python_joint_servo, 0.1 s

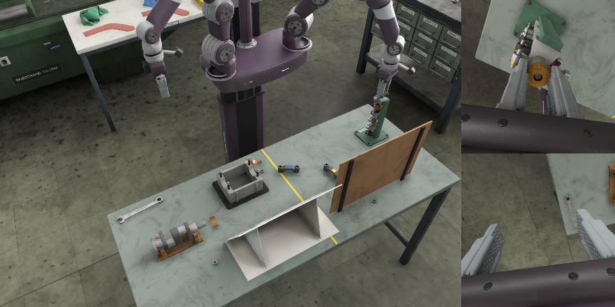R joints 79 -7 12 120 0 54 19, 113 -454 503, 0 0 -100, 99 -14 0, 94. L joints 40 31 32 89 0 28 158, 365 444 276, 0 0 -100, 30 -95 0, 28. Torso joints 921. Base. Camera 1292 -694 1364, -63 26 -73, 45 89 -7
right.servo_j([1.375, -0.114, 0.214, 2.099, -0.004, 0.946, 0.335])
right.gripper.move(0.094)
left.servo_j([0.698, 0.540, 0.559, 1.551, 0.001, 0.492, 2.751])
left.gripper.move(0.028)
torso.move(0.921)
base.move(0.000, 0.000, 0.000)

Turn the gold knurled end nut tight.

right.servo_j([1.375, -0.113, 0.214, 2.098, -0.004, 0.946, 0.335])
left.servo_j([0.696, 0.539, 0.562, 1.554, 0.000, 0.489, 2.575])
left.gripper.move(0.000)
